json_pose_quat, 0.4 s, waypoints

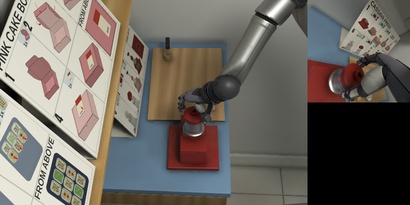R 488 -90 177, 0 0 -100, 72 -69 0, 70, tips 12 -2 104, 20 80 105, 5 81 105, -9 34 55. Base. Camera 615 860 1352, -1 -65 -76, -100 7 -4
{"arm": {"position": [0.488, -0.090, 0.177], "rotation": [0.000, 0.920, 0.392, -0.002], "gripper": 0.070, "thumb": [0.012, -0.002, 0.104], "index": [0.020, 0.080, 0.105], "middle": [0.005, 0.081, 0.105], "ring": [-0.009, 0.034, 0.055]}, "base": [0.000, 0.000, 0.000]}

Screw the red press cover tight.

{"arm": {"position": [0.487, -0.091, 0.177], "rotation": [0.000, 0.920, 0.392, -0.001], "gripper": 0.049, "thumb": [0.012, 0.011, 0.104], "index": [0.020, 0.068, 0.105], "middle": [0.005, 0.069, 0.105]}, "base": [0.000, 0.001, 0.000]}
